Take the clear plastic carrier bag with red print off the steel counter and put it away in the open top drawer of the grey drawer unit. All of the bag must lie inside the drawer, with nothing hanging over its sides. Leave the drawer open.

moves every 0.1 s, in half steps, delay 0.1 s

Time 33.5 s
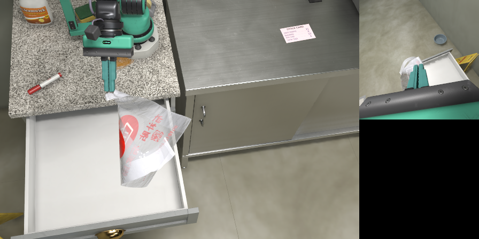C561 R457703382496571429400500506002

R383542521500526500500
R407534521500520500500
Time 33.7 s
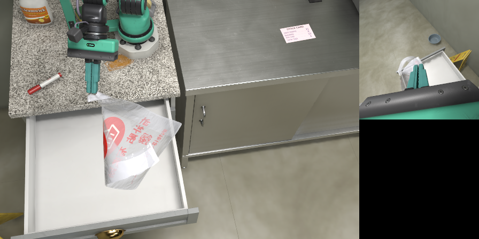C561 R446707383490571430401500515002

R431528519500516500500
R459516512
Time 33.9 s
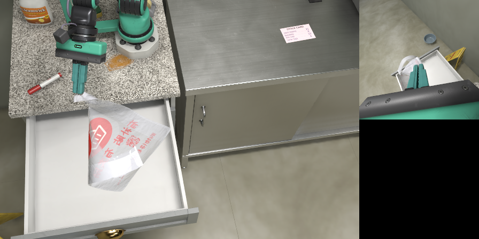C561 R438710385485571431402500521002

hold
hold
